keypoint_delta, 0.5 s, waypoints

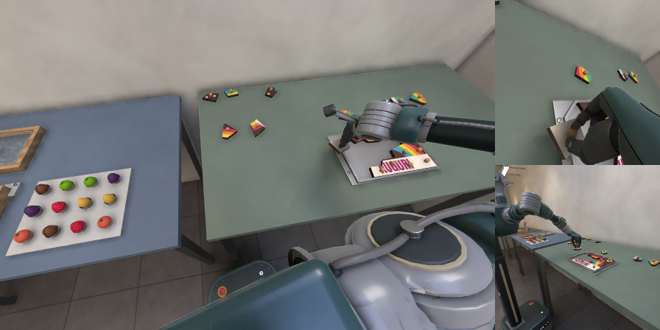R 315 495 396, 0 100 1, 46 -1 89, 3, tips 15 33 124, 16 57 126, 7 44 65, -10 42 57, -22 41 52. Base. Head -22 58. Camera 572, 0 85 52, 100 0 0

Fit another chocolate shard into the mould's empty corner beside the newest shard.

R572519423497499507503500491t501507498i501493498m500500500r500499500l500500500 B500500500
